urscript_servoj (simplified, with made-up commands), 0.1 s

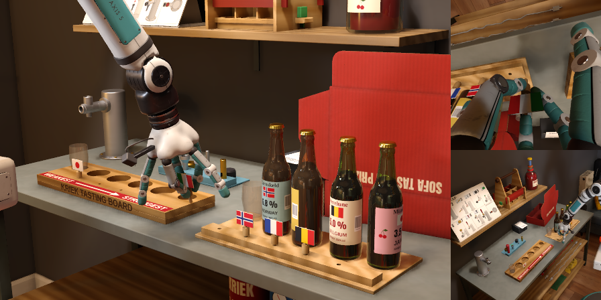R joints 20 23 124 -1 15 -32, 534 -173 109, 28 -11 -95, 94 25 25, 9, tips 0 -12 146, 92 -30 144, 8 10 146, -8 10 146, -90 -29 145. Torso joints 712. Camera -522 -933 510, 82 52 -24, 53 -85 -2
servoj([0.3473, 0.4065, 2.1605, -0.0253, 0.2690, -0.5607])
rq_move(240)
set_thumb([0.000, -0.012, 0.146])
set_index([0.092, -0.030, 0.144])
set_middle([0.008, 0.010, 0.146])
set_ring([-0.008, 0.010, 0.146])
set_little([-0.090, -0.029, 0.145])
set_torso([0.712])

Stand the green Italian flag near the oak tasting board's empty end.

servoj([0.2395, 0.4240, 2.1298, -0.0147, 0.2986, -0.4576])
rq_move(255)
set_thumb([0.000, -0.002, 0.140])
set_middle([0.002, 0.003, 0.141])
set_ring([-0.002, 0.003, 0.141])
set_little([-0.089, -0.029, 0.145])
